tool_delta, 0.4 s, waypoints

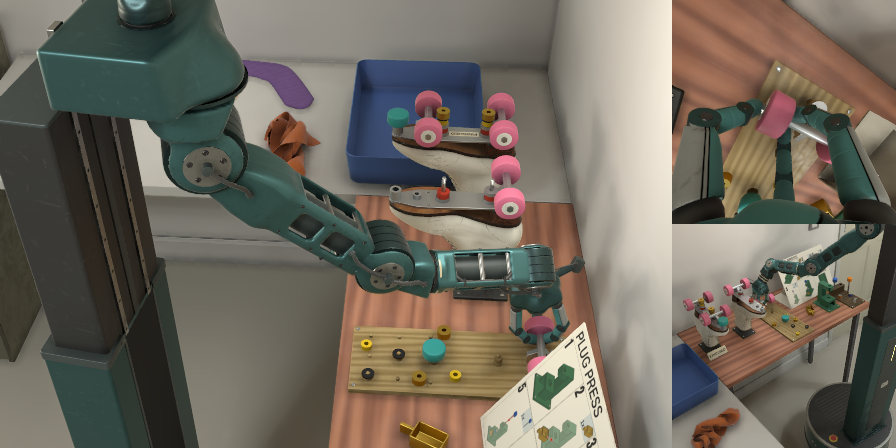R 351 1201 1114, 19 98 -2, -8 0 -100, 28, tips 0 -37 152, 14 8 152, -12 7 153. Base. Camera 1261, -1 64 77, 100 2 0

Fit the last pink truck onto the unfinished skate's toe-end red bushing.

R493496424500482498485t500517495i480488488m521488486 B500500501
